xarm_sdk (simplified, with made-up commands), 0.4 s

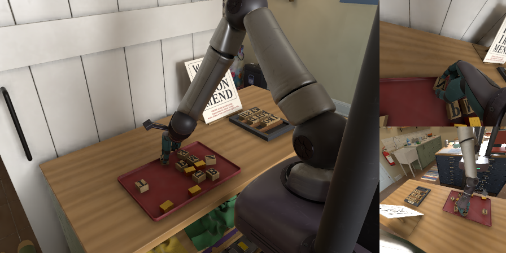R 577 64 33, 12 21 -97, 87 -49 0, 18, tips 15 24 124, 15 70 125, 6 44 72, -10 41 64, -21 39 57. Base. Camera -162 501 636, 70 -52 -49, -62 -79 -3
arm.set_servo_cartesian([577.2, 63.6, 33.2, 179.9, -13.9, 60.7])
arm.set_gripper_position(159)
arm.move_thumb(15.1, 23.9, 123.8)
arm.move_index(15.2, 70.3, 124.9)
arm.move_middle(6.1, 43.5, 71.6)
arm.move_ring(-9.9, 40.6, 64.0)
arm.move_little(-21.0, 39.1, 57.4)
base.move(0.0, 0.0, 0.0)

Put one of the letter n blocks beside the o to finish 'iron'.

arm.set_servo_cartesian([576.7, 64.0, 63.1, 179.8, -13.8, 60.8])
arm.set_gripper_position(27)
arm.move_thumb(15.9, 36.0, 121.1)
arm.move_index(17.2, 56.3, 121.9)
arm.move_middle(6.2, 43.5, 67.1)
arm.move_ring(-9.8, 40.6, 59.4)
arm.move_little(-20.0, 39.1, 54.4)
base.move(-0.1, -0.2, 0.0)
